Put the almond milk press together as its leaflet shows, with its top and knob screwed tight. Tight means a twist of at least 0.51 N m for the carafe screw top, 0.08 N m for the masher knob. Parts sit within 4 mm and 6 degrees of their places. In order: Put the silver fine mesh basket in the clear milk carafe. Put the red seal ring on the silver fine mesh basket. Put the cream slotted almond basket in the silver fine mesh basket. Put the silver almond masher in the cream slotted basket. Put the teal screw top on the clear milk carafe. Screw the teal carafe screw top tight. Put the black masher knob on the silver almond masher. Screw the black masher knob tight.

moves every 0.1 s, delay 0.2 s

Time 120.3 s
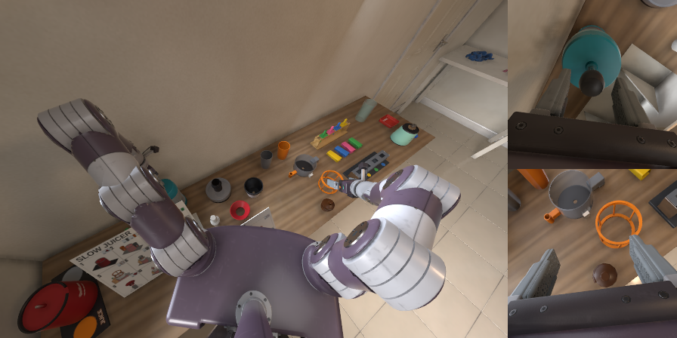C557 R602677347495577564600500508094e578575283 L388673343501600501580500441056e415559311

hold
hold
L501499499
hold
L501499498
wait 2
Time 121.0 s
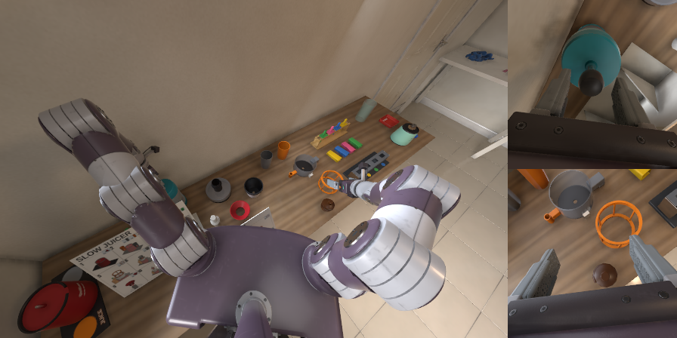C557 R602677347495577564600500508094e578575283 L388673342501600500580500441056e415559311

hold
L500504499500500500486
L499508499
L499507499
hold
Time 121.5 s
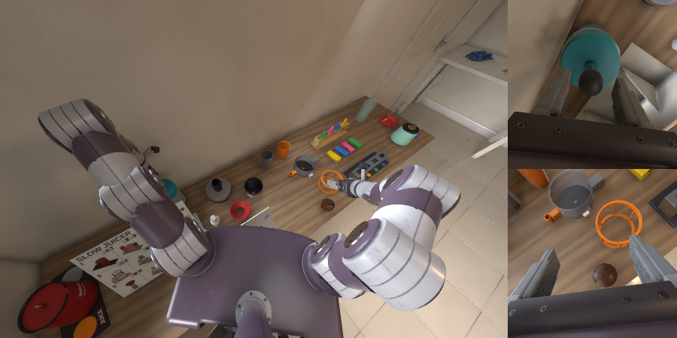C557 R602677347495577564600500508094e578575283 L388674342501600500580500441044e415560312

hold
L501498499500500501460
L501498499500500501460
L501499498500500500490
